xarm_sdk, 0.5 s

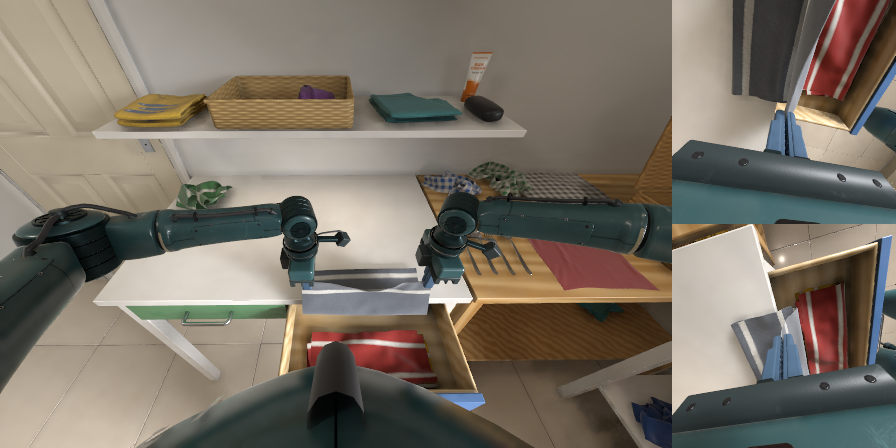R 431 -217 923, 1 0 -100, -100 0 -1, 2. L 429 68 917, 1 0 -100, -100 -2 -1, 2. Base. Head 0 43. Camera 112 0 1404, 73 0 -68, 0 -100 0
right.set_servo_cartesian([430.8, -216.7, 923.4, -179.7, -0.2, -89.8])
right.set_gripper_position(14)
left.set_servo_cartesian([429.3, 68.0, 916.9, -179.5, 0.0, -88.9])
left.set_gripper_position(15)
base.move(0.0, 0.0, 0.0)
head.move(0.0, 43.0)

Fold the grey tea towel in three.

right.set_servo_cartesian([476.9, -216.9, 905.5, -187.2, -0.2, -89.7])
right.set_gripper_position(0)
left.set_servo_cartesian([471.3, 68.1, 901.3, -186.5, 0.2, -88.9])
left.set_gripper_position(0)
base.move(0.2, 0.0, 0.0)
head.move(0.1, 42.8)
